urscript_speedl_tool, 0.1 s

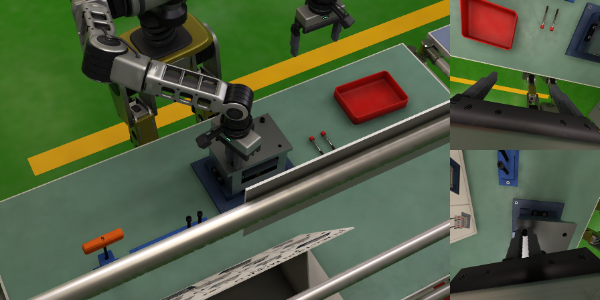R 46 1307 957, 0 100 0, -72 0 69, 12. L 250 1243 1282, 0 100 0, -89 0 -47, 110. Base. Camera 2374, 2 80 60, 100 -2 0

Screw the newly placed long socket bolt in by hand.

speedl(in_tool([0.001, -0.001, 0.000, -0.07, -0.06, 2.04]), a=5) # right
rq_move(255) # right
speedl(in_tool([0.000, 0.000, 0.000, 0.00, 0.00, 0.00]), a=5) # left
rq_move(0) # left
set_base([0.000, 0.000, 0.00])
